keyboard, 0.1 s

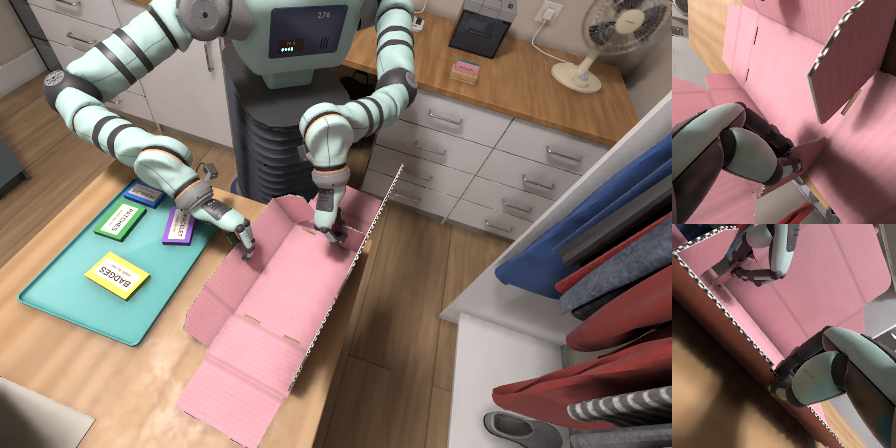R -90 559 327, 30 89 -33, 79 -43 -44, 0, tips 13 35 104, 16 45 105, 4 46 105. L 86 548 380, 52 85 6, 32 -27 91, 0, tips 13 -32 104, 17 -42 105, 4 -42 105. Base. Camera 1439, 11 80 59, 99 -14 0

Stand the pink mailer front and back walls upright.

R> d2 r2 s1 i2 j2
